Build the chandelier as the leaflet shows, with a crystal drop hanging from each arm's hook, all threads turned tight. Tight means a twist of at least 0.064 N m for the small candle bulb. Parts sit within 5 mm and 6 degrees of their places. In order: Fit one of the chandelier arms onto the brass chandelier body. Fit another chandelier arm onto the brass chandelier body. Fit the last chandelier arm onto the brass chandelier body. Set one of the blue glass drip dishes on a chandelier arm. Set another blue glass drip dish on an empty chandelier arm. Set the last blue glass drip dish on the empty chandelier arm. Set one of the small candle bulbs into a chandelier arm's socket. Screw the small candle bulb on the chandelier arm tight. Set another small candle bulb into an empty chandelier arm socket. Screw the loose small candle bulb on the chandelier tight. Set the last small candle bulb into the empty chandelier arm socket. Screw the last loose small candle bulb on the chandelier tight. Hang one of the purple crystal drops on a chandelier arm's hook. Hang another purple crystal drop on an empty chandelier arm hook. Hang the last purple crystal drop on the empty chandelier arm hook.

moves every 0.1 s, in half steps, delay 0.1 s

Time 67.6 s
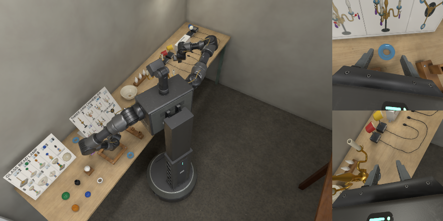C553 R518854662491577563599501512046e581776617 L365923507458568560582500558076e356840430

Le497498508
hold
hold
L500500502
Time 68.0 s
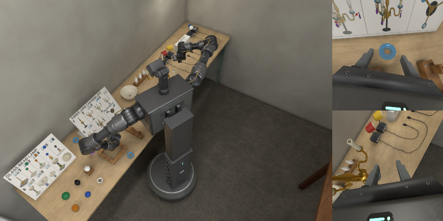C553 R518854663491577563599501512046e581776617 L364924507458568560582500558076e355839431

L495508507
L490518515
L485528522500498500500
L485532524
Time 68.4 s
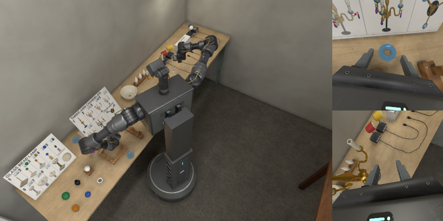C553 R518854662491577563599501512046e581776617 L363925508458568560582500558076e355840432

L485528522
L488520516
L495510509
hold
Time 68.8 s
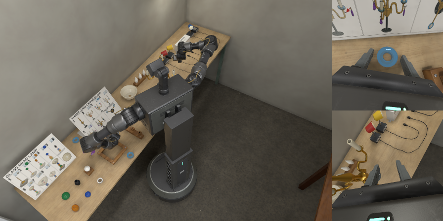C553 R518854663491577563599501512046e581776617 L361931513457568559581500558076e355842436

L500500500
L500500500500500500495
hold
hold
hold
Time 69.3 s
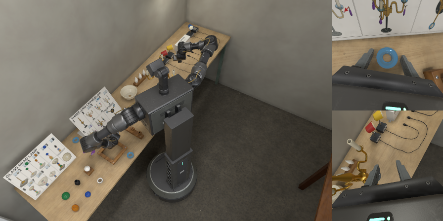C553 R518854663491577563599501512046e581776617 L360932513457568559581500558071e355843436

L500500500500500500495
hold
L500500500500500500495
hold
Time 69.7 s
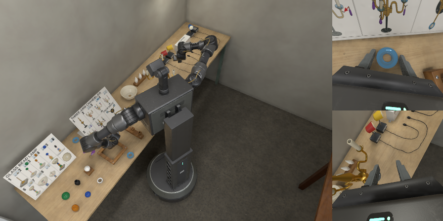C553 R518854662491577563599501512046e581776617 L360932513457568559581500558061e355843436

L500500500500500500495
hold
L500500500500500500495
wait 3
L502478500
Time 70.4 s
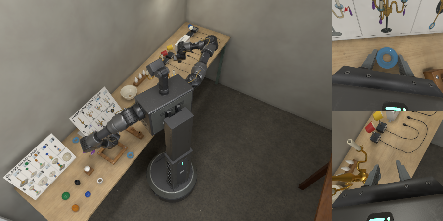C553 R518854662491577563599501512046e581776617 L360932513457568559581500558056e355843436

L507456509502504500500
L521444539508512499500
L539450572512520498500
L549452596517526496500e489498537
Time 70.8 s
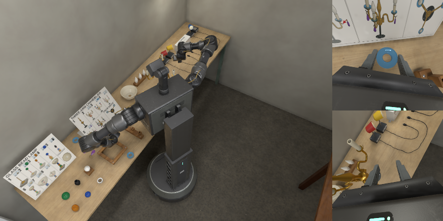C553 R518854662491577563599501512046e581776617 L364922520462566565585497552056e354840437

L556452605519530495500e488500545
L558452607521530495500e489500549
L558452607519530495500
L560452605519530495500
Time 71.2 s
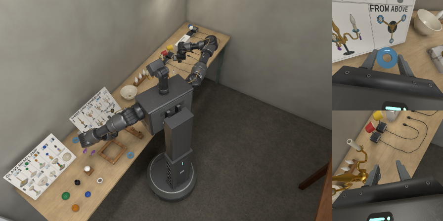C553 R518854663491577563599501512046e581776617 L376913542479557579594488533056e352840447

L561454601515530496500
L563454599513530496500
L563454599510528497500
L565456598508528497500e495490582
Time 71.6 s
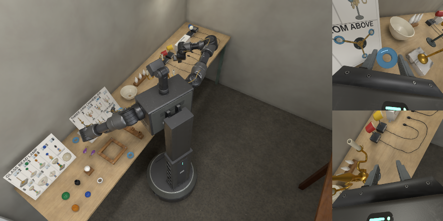C553 R518854662491577563599501512046e581776618 L387905559496550586598484514056e351840456

L567456598506528499500
L566456594504528501500
L566452594502526500500
L564448592500524502500
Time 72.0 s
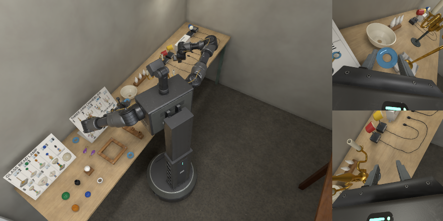C553 R518854663491577563599501512046e581776617 L400896579513547587598483495056e351838473

L562446591500524502500e509460600
L558442591497524504500
L554440590497524506500
L555438588495522505500
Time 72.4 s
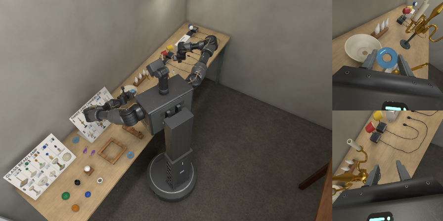C553 R518854663491577563599501512046e581776617 L413885597526548584596485478056e353831492

L555436586495522505500
L553436582495522507500
L554436580495520509500
L552438574493518509500
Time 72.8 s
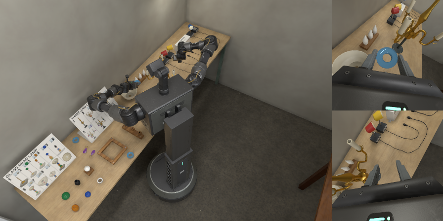C553 R518854663491577563599501512046e581776617 L424873615537552577593488464056e359820511

L551440568493518509500
L548444561494516511500
L545450553494514511500
L542452548494512511500
